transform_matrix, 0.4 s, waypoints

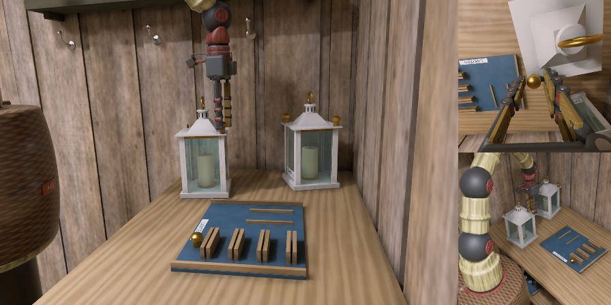R 608 210 227, 0 -1 -100, 23 97 -1, 34. Base. Camera 636 -793 365, -1 97 -22, 100 0 -4
matrix: -0.973 0.230 0.000 0.608 0.230 0.973 -0.007 0.210 -0.002 -0.007 -1.000 0.227; gripper: 0.034
base: 0.000 0.000 0.000

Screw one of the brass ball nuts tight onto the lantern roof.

matrix: -0.804 -0.595 0.003 0.608 -0.595 0.804 -0.006 0.210 0.001 -0.007 -1.000 0.228
